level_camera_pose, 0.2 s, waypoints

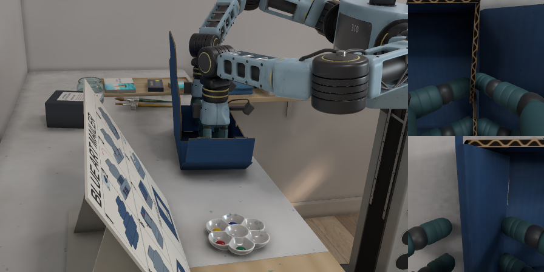R 16 461 1198, 1 99 -14, 12 -15 -98, 38, tips 19 -27 111, 19 28 112, -19 27 111, -19 -27 111. L 40 446 979, 0 100 0, 12 0 -99, 0, tips 19 3 130, 19 -10 119, -19 -7 112, -19 6 111. Base. Camera 486, 2 38 92, 100 -5 0
R504615549501599486512485402038t500500500i500500500m500500500r500500500 L510611495500600500512500401000t500500500i500500500m500500500r500500500 B500500500

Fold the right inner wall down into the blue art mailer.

R504619551500600498512498401039t500499500i500501500r500499499 L510612495501600500512500401000t500485492i500508497m500510493r500490493
